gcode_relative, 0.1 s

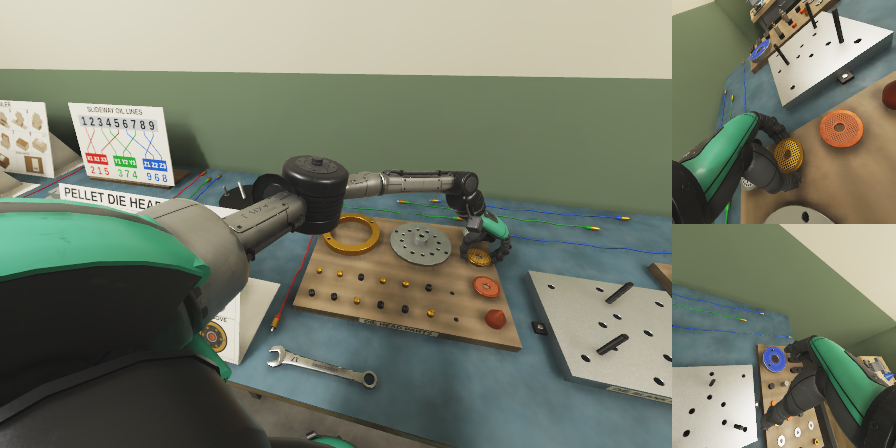R 662 -299 300, 1 0 -100, 99 -17 1, 96, tips 15 -12 123, 21 106 124, 4 106 125, -13 107 122, -28 104 102. L 635 40 38, 0 0 -100, -50 87 0, 54, tips 15 -11 125, 23 -80 125, 6 -80 125, -10 -40 66, -22 -39 60. Base. Head 38 39. Camera 88 53 517, 58 48 -65, 62 -79 -3

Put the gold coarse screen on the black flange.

T2 G91 G1 X0.0 Y0.0 Z0.0 A0.0 B0.0 C0.0 S36.3
T2 M100 (thumb) 0.0 -1.1 0.0
T2 M100 (index) 0.0 1.4 0.0
T2 M100 (middle) 0.0 1.5 0.0
